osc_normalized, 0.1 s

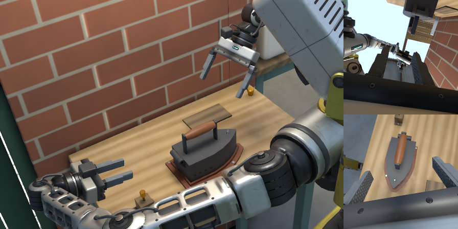R 411 -7 254, 0 65 -76, 97 18 16, 110. L 411 346 179, -18 -97 -17, 98 -18 0, 42. Base. Camera -354 738 1015, 63 -46 -62, -65 -76 -9

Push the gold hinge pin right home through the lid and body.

[0.000, 0.000, 0.000, 0.000, 0.000, 0.000, -1.00, 0.001, -0.003, -0.151, 0.006, -0.005, -0.009, 0.24, 0.000, 0.000, 0.000]
